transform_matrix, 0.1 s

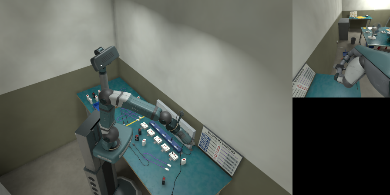R 589 70 629, 34 56 -76, 73 -66 -16, 4, tips 19 33 107, 18 59 109, 6 45 62. Base. Camera 638 -755 1617, -29 70 -65, 92 40 1
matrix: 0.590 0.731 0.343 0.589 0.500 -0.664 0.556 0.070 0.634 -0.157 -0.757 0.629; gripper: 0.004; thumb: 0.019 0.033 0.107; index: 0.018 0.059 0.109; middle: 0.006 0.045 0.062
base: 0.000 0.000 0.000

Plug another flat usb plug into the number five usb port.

matrix: 0.494 0.782 0.379 0.605 0.526 -0.616 0.586 0.106 0.692 -0.090 -0.716 0.640; gripper: 0.000; thumb: 0.020 0.047 0.099; index: 0.021 0.044 0.099
